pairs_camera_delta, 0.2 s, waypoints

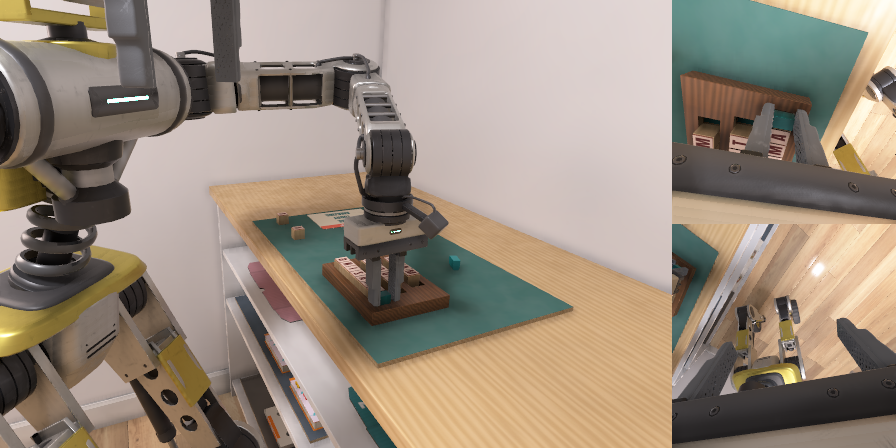R -110 -118 340, -2 94 33, -26 32 -91, 110. L 71 103 666, 1 94 34, -91 15 -39, 23. Base. Camera 365, 2 -94 -33

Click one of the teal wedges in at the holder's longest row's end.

R: position x=+0 y=-1 z=+0 | L: position x=+3 y=+0 z=+1 rotation rx=-0.5 ry=-0.4 rz=+1.2 grip=-23
